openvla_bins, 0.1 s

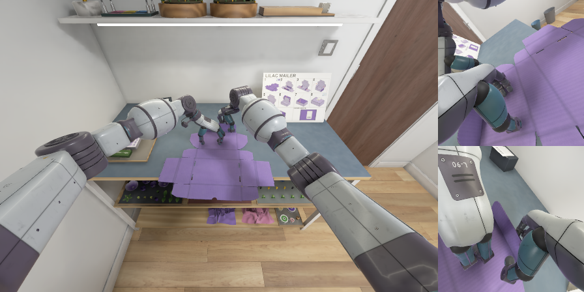R 45 -101 929, 10 79 61, -51 -49 71, 32, tips 25 24 133, 24 98 136, 9 54 92. L -44 -24 885, 0 71 71, -100 6 -6, 69, tips 21 -13 153, 31 -104 154, 6 -100 154. Base. Head 0 45. Camera 1447, 0 -71 -70

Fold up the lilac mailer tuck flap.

128 135 126 128 126 127 56 128 128 128 128 127 128 128 128 128 128 128 128 128 128 128 117 128 129 128 128 128 128 128 127 128 128 128 128 128 128
